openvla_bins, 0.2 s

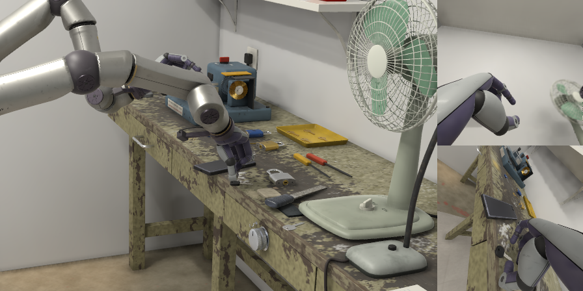R 54 79 1822, 30 92 23, 27 -31 91, 15, tips 17 25 114, 26 78 114, 6 37 99, -11 31 88. L -64 -180 1896, 93 27 -25, -30 95 -8, 6, tips 16 -31 136, 24 -71 138, 5 -36 98, -11 -31 88. Camera 608, 3 -96 -28

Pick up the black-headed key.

127 136 133 128 128 128 37 128 128 128 128 128 128 128 128 128 128 128 128 128 128 128 128 128 128 15 128 128 128 128 128 128 128 128 128 128 128 128
